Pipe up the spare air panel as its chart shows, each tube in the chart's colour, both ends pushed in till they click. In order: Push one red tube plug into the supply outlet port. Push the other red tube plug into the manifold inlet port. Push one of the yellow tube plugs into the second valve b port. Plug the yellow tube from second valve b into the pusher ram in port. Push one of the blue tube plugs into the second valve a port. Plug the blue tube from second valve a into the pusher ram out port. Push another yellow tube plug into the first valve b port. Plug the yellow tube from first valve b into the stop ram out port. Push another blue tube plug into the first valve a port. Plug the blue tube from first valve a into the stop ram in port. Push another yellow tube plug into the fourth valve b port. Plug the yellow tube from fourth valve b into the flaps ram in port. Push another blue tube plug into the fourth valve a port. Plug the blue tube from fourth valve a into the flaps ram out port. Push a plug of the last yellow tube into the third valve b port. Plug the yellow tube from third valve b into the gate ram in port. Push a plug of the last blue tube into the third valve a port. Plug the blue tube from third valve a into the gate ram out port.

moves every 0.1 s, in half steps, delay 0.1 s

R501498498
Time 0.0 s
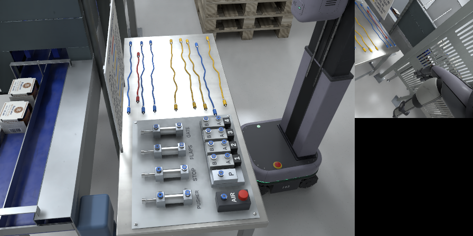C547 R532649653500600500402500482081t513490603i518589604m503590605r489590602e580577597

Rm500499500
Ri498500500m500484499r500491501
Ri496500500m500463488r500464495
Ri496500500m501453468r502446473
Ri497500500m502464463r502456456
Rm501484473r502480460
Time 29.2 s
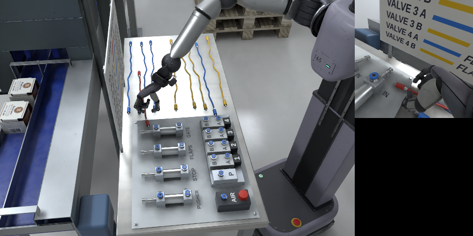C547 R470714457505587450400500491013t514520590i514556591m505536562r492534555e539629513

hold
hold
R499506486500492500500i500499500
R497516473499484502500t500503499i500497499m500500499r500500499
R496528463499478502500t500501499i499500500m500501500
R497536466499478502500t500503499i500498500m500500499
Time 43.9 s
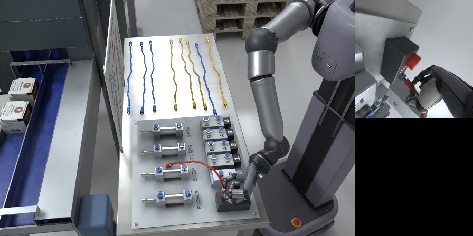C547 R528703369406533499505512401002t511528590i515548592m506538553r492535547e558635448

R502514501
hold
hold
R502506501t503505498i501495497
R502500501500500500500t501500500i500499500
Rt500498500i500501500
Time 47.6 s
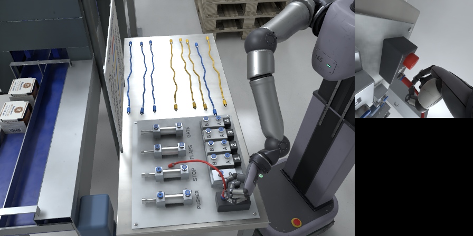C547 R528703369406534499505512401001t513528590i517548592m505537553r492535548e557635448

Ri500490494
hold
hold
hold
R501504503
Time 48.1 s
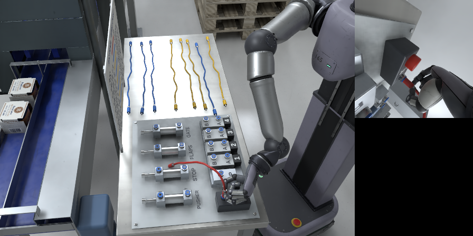C547 R528704369406534499505512401001t512529590i515547592m505538553r492536547e557636448

R501500503
R501496503
R501494503
R501494503
hold
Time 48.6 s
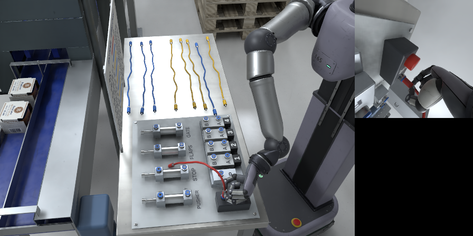C547 R528703369406535499505512401001t513528590i515547592m505538553r492536547e557635448

hold
hold
R501500503r499501500
Rt501505498i501495497m500500502r500500501
R501502503t501498501i500504499m500500505r500499504
R502502501t500493501i499510500m500498507r500498508
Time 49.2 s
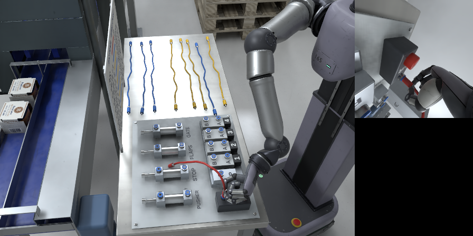C547 R528703369406535499505512401001t514529590i515548592m505538554r492536548e557635448

R502502501t500492502i499510500m500499504
R507498500t500493501i499508500m500500505
R522488501t500497500i500503500
R539476500e496492502
R552462502493504496500i500499500e489496512
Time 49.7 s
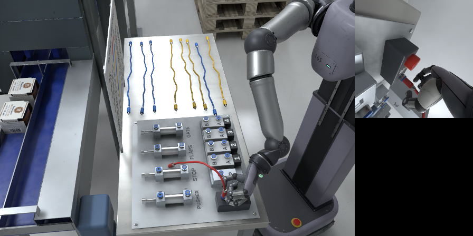C547 R530702369406535499505512401014t514521591i514559592m505537562r491534555e557634448

R554452506485508489500e484492516
R543446513476514482500e480484523
R527446520470516476500e474480529
R505460531467518474500
R486474540465520473500e466484547
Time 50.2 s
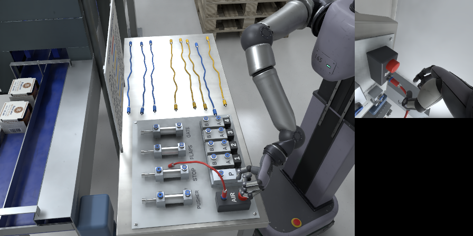C547 R538694371410544501499499400014t514520591i514558592m505537562r491534555e553631453

R471492546465520473500
R466504547465520473500
R463512548465520473500
R461516547466520471500
R462520545466520471500
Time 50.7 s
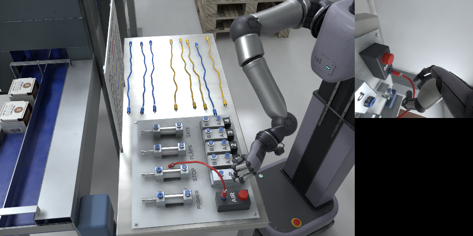C547 R533693380421561500483477404014t514520591i514558592m505537562r491534555e546632464

R462520545466520471500
R462520545465520473500
R462520545465520473500e478532563
R460518546465520473500e480534567
R460518546465520473500
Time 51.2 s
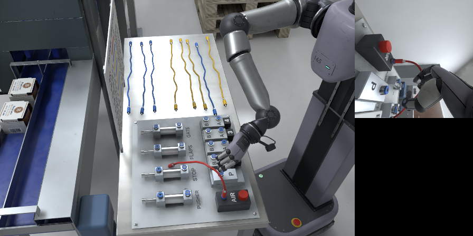C547 R525698389434575493464460416014t514520591i514558592m505537562r491534555e541638476

R459518548465520473500
R460516546465520473500
R460514546466520471500
R460514546464520470500
R457510547463520472500
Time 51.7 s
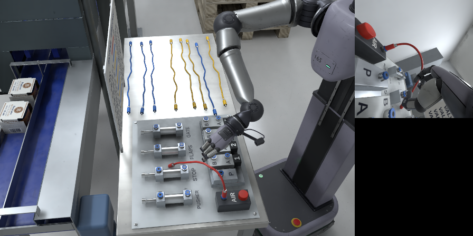C547 R517702398448584482444451433014t514520591i514558592m505537562r491534555e538643489

R455508546465520473500e501526567
R455502546465520473500
R455496543466520471500
R454488540465520473500
R453482538465520473500
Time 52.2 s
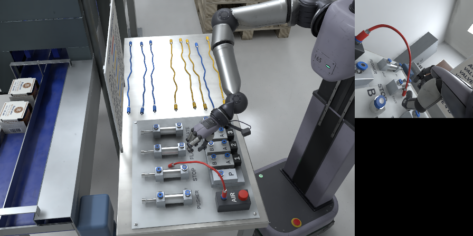C547 R508703406462587467426451454014t514520591i514558592m505537562r491534555e538646502

R449482533465520473500
R448488526465520473500
R454506508473516478500
R465522493481510485500
R479522488491506492500
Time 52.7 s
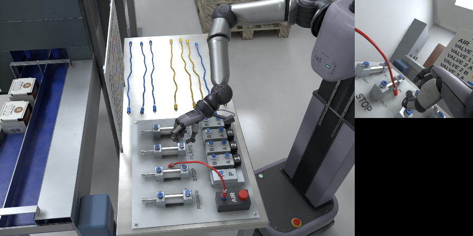C547 R499701411473584452413458476014t514520591i514558592m505537562r491534555e539648507

hold
hold
R501500498
hold
R501500498500500500500
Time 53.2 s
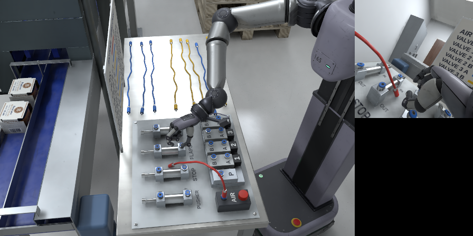C547 R496704410474583450411459478014t514520591i514558592m505537562r491534555e539649506

hold
R500504496t500502499i500498499
R496516486t500505498i500496498m500500499r500500499
R492532477t500502499i500498499m500500501r500499500e504528472
R486548469t500504499i500496499m500500499r500500499
R483554465t500500501i500501501m500500501r500500501
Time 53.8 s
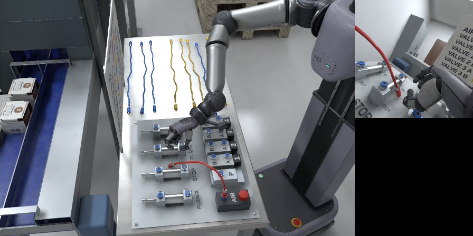C547 R495708407474583450411459478009t514524590i515555590m505537562r491534555e540653502

R483554465t500501500i500498500m500500499r500501500
R487546470499500502500t500498501i500502501m500500501r500500501
R491540476
R494526483
hold
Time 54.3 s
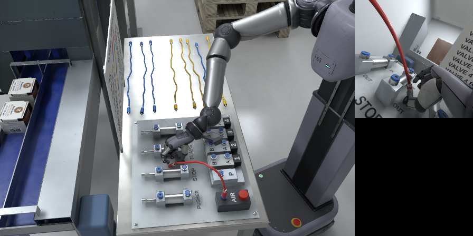C547 R492718401474583450411459478011t514523591i515556591m505537562r491534556e542659494

R500504496
hold
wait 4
R502498497
hold
hold
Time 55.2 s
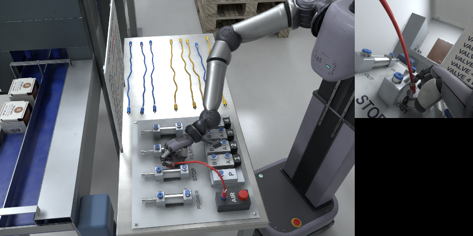C547 R492718400474582450412459479011t514523591i515556591m505537562r491534556e542659493

hold
hold
Rt500505500i500495500
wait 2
Ri500495500
hold
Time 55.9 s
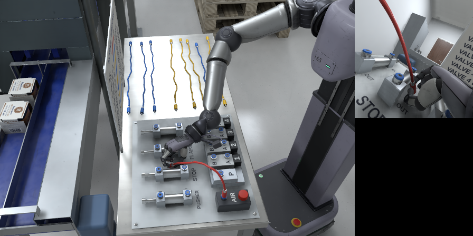C547 R492718400473582450412459479004t514527591i515552592m505537562r491534556e542659492

Rt500497500i500499500
Rt501503497i501496497m500500499r500500499
Rt502510494i502491494m500500497r500500497
Rt502513493i503488493
Rt501511495m500500497
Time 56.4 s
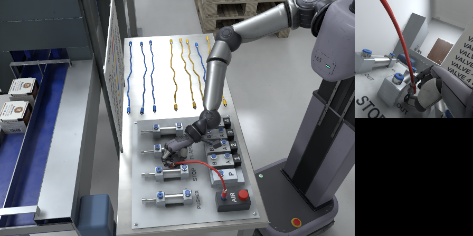C547 R492718400474582450412459479002t515528589i515548590m505537561r491534554e542659492

Rt501512495i502488494m500500497r500500498
Rr500500498
Rt501513495i502488493m500500497r500500498
Rr500500498
hold
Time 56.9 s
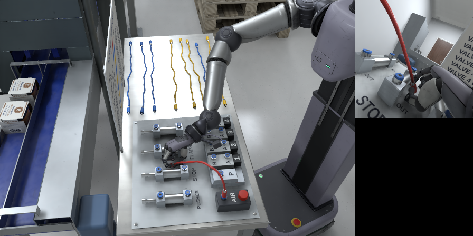C547 R492718400473582450412459479001t514529589i518548591m505537556r491534551e542659492

Rt503512494i500487492m500500498r500501498
R503496499
R503480499
R503464502498500499500m500501498r500501498
R505450512494502494500
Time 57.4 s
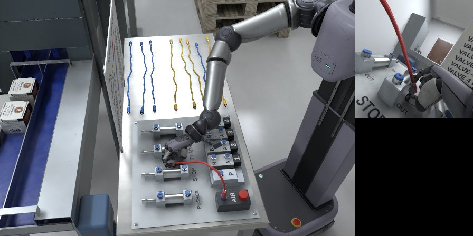C547 R492717400474582450411459479001t514529589i517548591m505537554r491535549e542658493

R510446522487502486500
R531450518483502481500e494482550
R555458504479502476500
R582462485475502472500
R599462472472504468500
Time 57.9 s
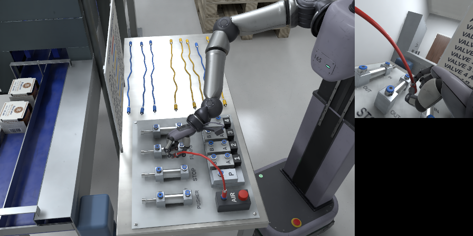C547 R497708403482580442407467484001t514529589i517548591m505538553r491536547e540654501

R610460462470504464500
R611456455468504463500
R606454448468502463500e505516491
R599454444472500465500e505518482
R585472448478500474500t504512494i501487492r500501500
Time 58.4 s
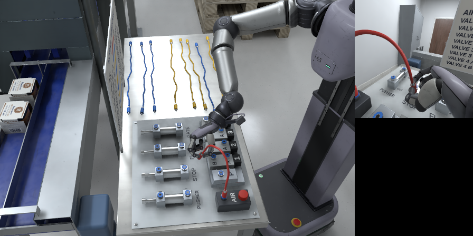C547 R519699394498568427401488491001t514529589i517548591m505538552r491536547e541656501

R570492455487500483500
R547520470493500492500
R529534482
R513532494
hold
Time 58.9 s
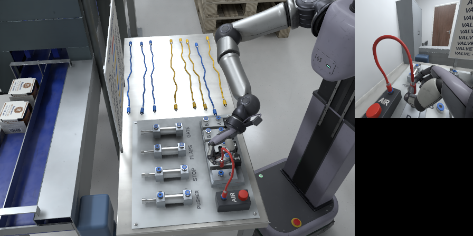C547 R530700387505562422400497492001t516529590i516548591m505538553r491537547e543661497

hold
hold
hold
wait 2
R498506499501500503500
R497510501501500505500
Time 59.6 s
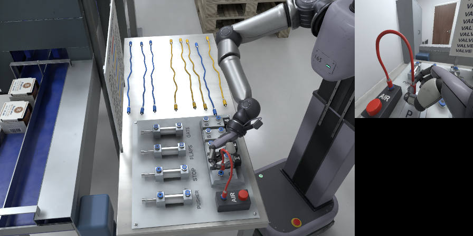C547 R530702387505562422400497491001t517529590i516548591m505538552r491537547e543661496

R497514501
R498512499
R501510498t500512495
R503510499
R505510499
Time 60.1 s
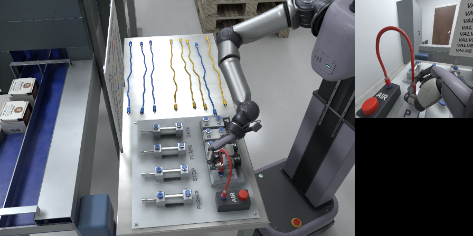C547 R529704387504562422400495491001t516529590i516548591m505538552r491537547e543662496

R505512499
R505516499
R505520499
hold
R504516500
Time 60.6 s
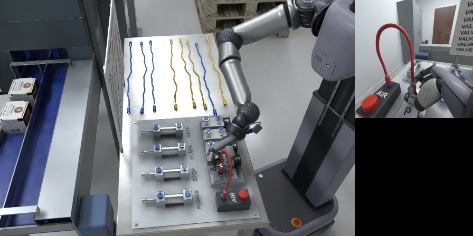C547 R530706387503562422401495491001t516529589i516548591m505538552r491537547e544663496

hold
hold
R503506499500500500500t500509496i502490494
R501502498t500503499i501496498
R501500498t500499500i500501500
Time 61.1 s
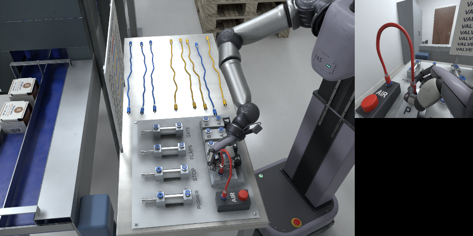C547 R530706387503562422401494491002t517529589i516548591m505538552r491537547e544664496

Rt500498500i500502500
R502494497495500497500t500497500i500503500
R501484498488500493500t500497500i500503500
R503476499483500490500e503508518
R502476501483500490500t499500500i499503500m500499503r500499503e505510519
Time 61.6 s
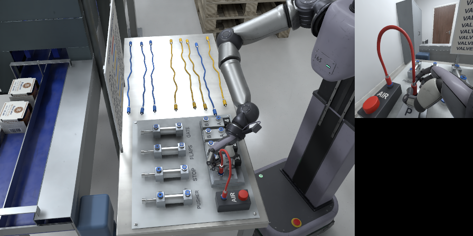C547 R530704387505558419400497492008t517525590i516552591m505538552r491537547e544664497

R502482501486500492500m500499506r500499504
Rt498500501m500498506r500499504
Rm500500506r500499504
Rm500500504r500499504
hold
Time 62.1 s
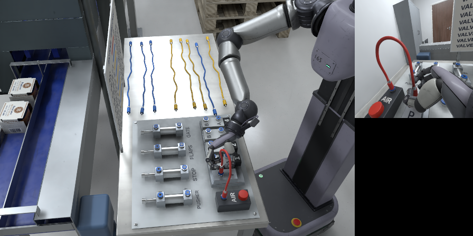C547 R530702387507553415400500492008t515525590i515554591m505536561r491535553e545665499

Rm500500502r500499502
R502498501t500505500i500496501
R501498505
R502498508502498501500i500495500r500500501
Ri501494500
Ri501495500
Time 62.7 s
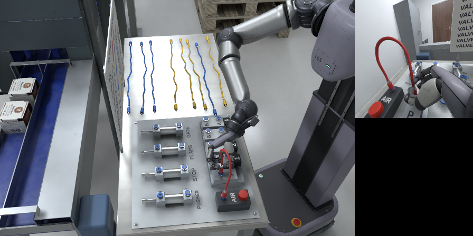C547 R530702388507553416400500491001t515529591i515550592m505536562r491534555e544665500

R503500499500500500500t500502500i500499500
Rt500499500i500498499
Rt500503498i501495497m500500499r500500499
Rt501506496i502491495m500500497r500500497
R503500495t501508496i502490495
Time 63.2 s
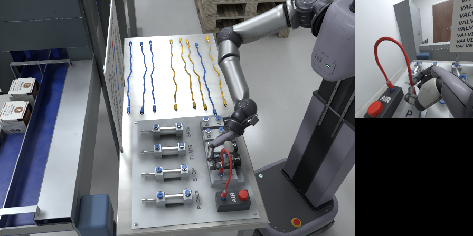C547 R530702388507553416400500491000t515529590i516547592m505536562r491534555e544665500

R504502493t501508496m500500497
R505504496m500500497r500500498
R504510498t500506498i499494497r500500498
R503516499t500503499i498496498m500500497r500500498
R502520501t500504498r500500498
